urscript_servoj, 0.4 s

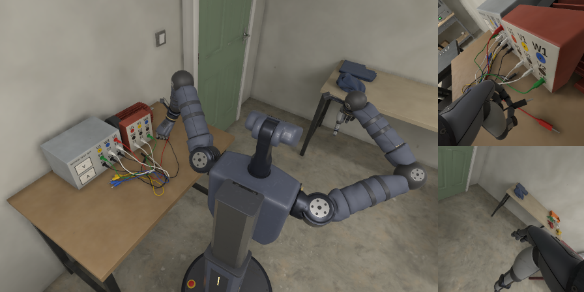R joints 119 47 -78 106 -94 97 -122, 506 -186 396, 0 0 -100, 100 0 0, 96, tips 15 -12 123, 21 106 124, 4 106 125, -13 107 122, -28 104 102. L joints 145 38 143 96 -42 49 -29, 303 633 80, 20 9 -98, 96 -23 18, 0, tips 17 -37 106, 19 -54 108, 7 -45 62, -10 -43 56, -22 -42 51. Torso joints 656. Base. Camera -583 -149 1107, 66 32 -68, 49 -87 7
servoj([2.0694, 0.8157, -1.3656, 1.8432, -1.6408, 1.6918, -2.1281]) # right
rq_move(0) # right
set_thumb([0.015, -0.012, 0.123]) # right
set_index([0.021, 0.106, 0.124]) # right
set_middle([0.004, 0.106, 0.125]) # right
set_ring([-0.013, 0.107, 0.122]) # right
set_little([-0.028, 0.104, 0.102]) # right
servoj([2.5265, 0.6713, 2.5045, 1.6723, -0.7373, 0.8606, -0.4975]) # left
rq_move(255) # left
set_thumb([0.017, -0.037, 0.106]) # left
set_index([0.019, -0.054, 0.108]) # left
set_middle([0.007, -0.045, 0.062]) # left
set_ring([-0.010, -0.043, 0.056]) # left
set_little([-0.022, -0.042, 0.051]) # left
set_torso([0.656])
set_base([0.000, 0.000, 0.0000])

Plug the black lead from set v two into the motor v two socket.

servoj([2.5553, 0.7262, 2.4707, 1.5889, -0.6097, 0.9798, -0.4622]) # left
set_thumb([0.018, -0.043, 0.103]) # left
set_index([0.020, -0.049, 0.104]) # left
set_base([0.000, 0.000, 0.0002])
